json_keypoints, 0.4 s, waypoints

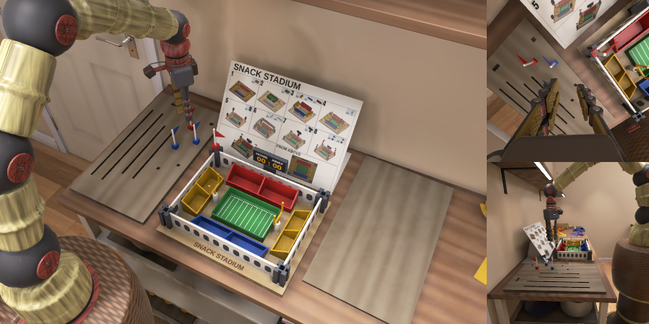R 625 68 211, 0 0 -100, -59 -81 0, 33. Base. Camera -91 -569 1085, 55 34 -76, 51 -86 -1
{"arm": {"points": [624.9, 68.2, 331.0, 640.7, 89.3, 210.9, 609.6, 46.2, 211.0]}, "base": [0.0, 0.0, 0.000]}

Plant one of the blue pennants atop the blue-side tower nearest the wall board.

{"arm": {"points": [620.7, 120.5, 288.2, 623.1, 147.1, 168.3, 618.7, 94.0, 168.2]}}
